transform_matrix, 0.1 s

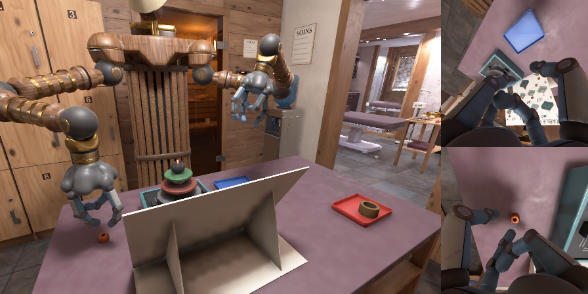R 704 -245 80, 0 0 -100, 60 80 0, 78, tips 0 -55 179, -26 0 114, 0 43 179, -10 0 179. L 579 277 319, 6 -34 -94, -15 93 -34, 78, tips 0 55 179, 9 0 179, 0 -42 179, 26 0 114. Base. Camera 1294 -85 469, -89 32 -32, 34 94 1
right matrix: -0.798 0.603 0.003 0.704 0.603 0.798 -0.004 -0.245 -0.005 -0.002 -1.000 0.080; gripper: 0.078; thumb: 0.000 -0.055 0.179; index: -0.026 0.000 0.114; middle: 0.000 0.043 0.179; ring: -0.010 0.000 0.179
left matrix: -0.987 -0.151 0.056 0.579 -0.161 0.927 -0.339 0.277 -0.001 -0.343 -0.939 0.319; gripper: 0.078; thumb: 0.000 0.055 0.179; index: 0.009 0.000 0.179; middle: 0.000 -0.042 0.179; ring: 0.026 0.000 0.114
base: 0.000 0.000 0.000

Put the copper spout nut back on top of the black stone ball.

right matrix: -0.798 0.603 0.003 0.704 0.603 0.798 -0.004 -0.244 -0.005 -0.002 -1.000 0.076; gripper: 0.071; thumb: 0.000 -0.050 0.179; index: 0.016 0.000 0.172; middle: 0.000 0.038 0.179; ring: -0.030 0.000 0.179
left gripper: 0.075; thumb: 0.000 0.046 0.179; index: 0.041 0.000 0.180; middle: 0.000 -0.046 0.179; ring: -0.009 0.000 0.162
